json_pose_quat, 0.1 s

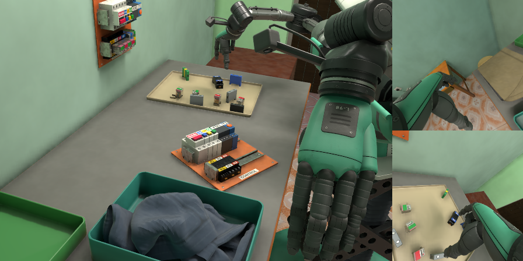R 415 -426 147, 0 1 -100, 22 -98 -1, 60, tips 15 -4 124, 15 98 125, 7 43 74, -10 40 66, -21 39 59. L 471 577 327, -1 1 -100, -42 -91 0, 96, tips 15 12 123, 21 -106 124, 4 -106 125, -13 -107 122, -28 -104 102. Base. Camera 641 903 628, -9 -86 -50, -100 8 4
{"right": {"position": [0.415, -0.426, 0.147], "rotation": [0.004, -0.994, -0.108, -0.001], "gripper": 0.060, "thumb": [0.015, -0.004, 0.124], "index": [0.015, 0.098, 0.125], "middle": [0.007, 0.043, 0.074], "ring": [-0.010, 0.040, 0.066], "little": [-0.021, 0.039, 0.059]}, "left": {"position": [0.471, 0.577, 0.327], "rotation": [0.003, -0.977, 0.215, 0.004], "gripper": 0.096, "thumb": [0.015, 0.012, 0.123], "index": [0.021, -0.106, 0.124], "middle": [0.004, -0.106, 0.125], "ring": [-0.013, -0.107, 0.122], "little": [-0.028, -0.104, 0.102]}, "base": [0.000, 0.000, 0.000]}

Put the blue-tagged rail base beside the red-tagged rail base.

{"right": {"position": [0.409, -0.488, 0.140], "rotation": [0.000, -0.997, -0.078, -0.001], "ring": [-0.010, 0.041, 0.066]}, "left": {"position": [0.471, 0.577, 0.326]}}
